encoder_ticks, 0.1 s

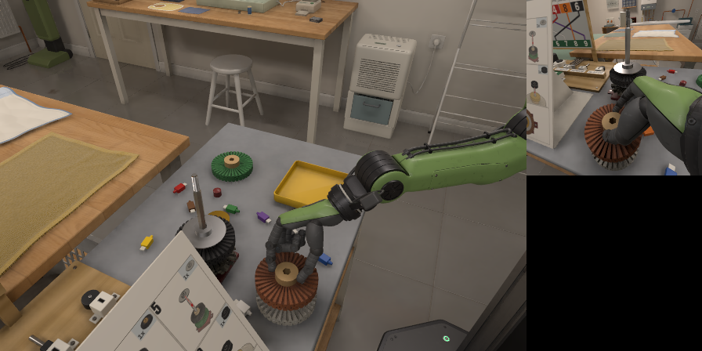R joints -9 -3 99 -38 47, 493 -110 81, 38 48 -79, 81 -59 3, 24, tips 15 19 124, 14 71 126, 6 45 63, -11 43 56. Torso joints 852. Camera 604 251 594, -15 -76 -63, -98 21 -1
1945,2011,3169,1619,2579,24,15,19,124,14,71,126,6,45,63,-11,43,56,852

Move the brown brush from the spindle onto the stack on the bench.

1943,2011,3197,1594,2579,28,15,16,125,14,75,126,6,45,63,-10,43,56,852
